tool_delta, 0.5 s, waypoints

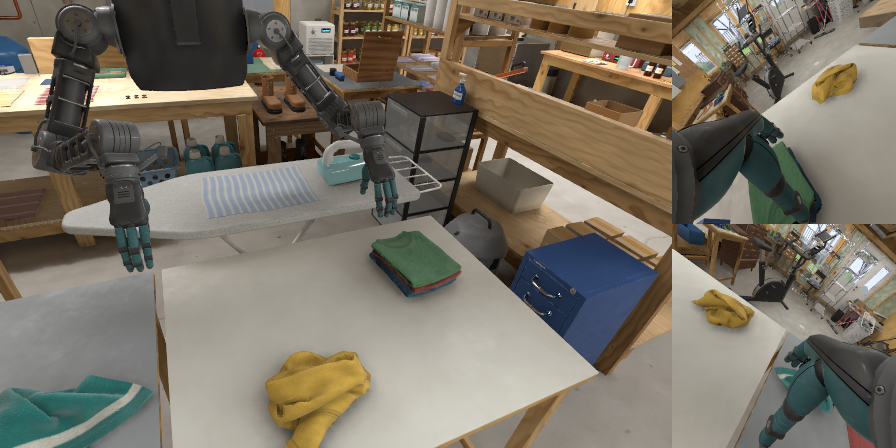R -367 510 622, 0 100 0, 38 0 -93, 96, tips 15 -12 123, 21 106 124, 4 106 125, -13 107 122. L 126 524 868, 0 100 0, -38 0 93, 96, tips 15 12 123, 21 -106 124, 4 -106 125, -13 -107 122. Base. Camera 740, 3 57 82, 100 -5 0

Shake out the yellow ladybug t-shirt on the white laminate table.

B525500500
